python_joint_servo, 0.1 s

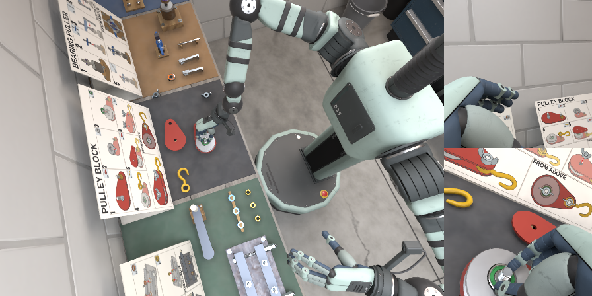R joints 112 31 34 114 26 37 6, 520 -153 29, 13 34 -93, 94 -34 0, 8, tips 13 24 104, 13 52 105, 5 37 55, -8 34 49. L joints 149 103 76 131 48 -16 -24, 403 261 406, 31 -80 -52, -91 -8 -41, 81, tips 13 10 103, 18 -89 104, 3 -89 105, -11 -90 102. Torso joints 709. Base. Camera 569 171 957, -10 -28 -95, -95 32 1
right.servo_j([1.963, 0.535, 0.601, 1.990, 0.446, 0.641, 0.108])
right.gripper.move(0.008)
right.move_thumb(0.013, 0.024, 0.104)
right.move_index(0.013, 0.052, 0.105)
right.move_middle(0.005, 0.037, 0.055)
right.move_ring(-0.008, 0.034, 0.049)
left.servo_j([2.607, 1.794, 1.329, 2.290, 0.840, -0.279, -0.424])
left.gripper.move(0.081)
left.move_thumb(0.013, 0.010, 0.103)
left.move_index(0.018, -0.089, 0.104)
left.move_middle(0.003, -0.089, 0.105)
left.move_ring(-0.011, -0.090, 0.102)
torso.move(0.709)
base.move(0.000, 0.000, 0.000)

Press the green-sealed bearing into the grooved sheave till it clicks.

right.servo_j([1.968, 0.528, 0.604, 1.997, 0.465, 0.632, 0.124])
right.gripper.move(0.005)
right.move_thumb(0.013, 0.025, 0.104)
right.move_index(0.013, 0.054, 0.104)
right.move_middle(0.005, 0.037, 0.058)
right.move_ring(-0.008, 0.033, 0.054)
left.servo_j([2.608, 1.790, 1.329, 2.287, 0.841, -0.279, -0.422])
